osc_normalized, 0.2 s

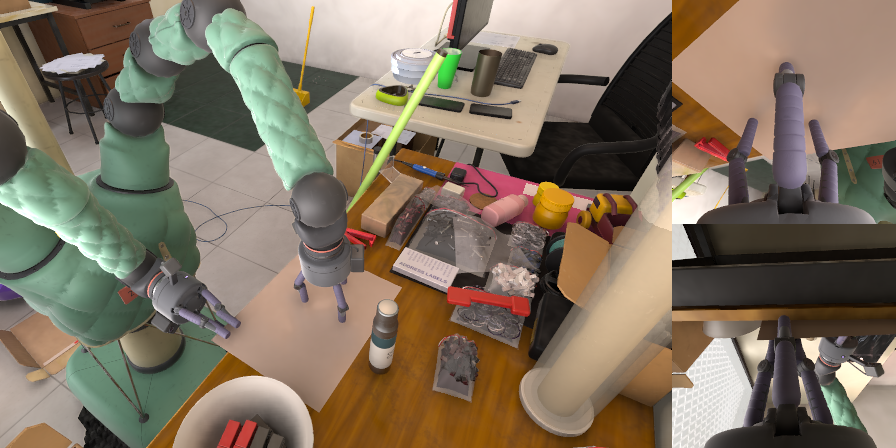R 489 -54 6, 100 -2 -5, -1 86 -50, 14. L 603 90 11, 0 11 -99, -2 -99 -11, 80. Camera 846 -292 582, -39 65 -65, 85 52 0

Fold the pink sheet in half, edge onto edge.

[0.009, -0.001, 0.000, 0.000, 0.000, 0.000, 0.98, 0.000, 0.000, 0.000, 0.000, 0.000, 0.000, -0.56]
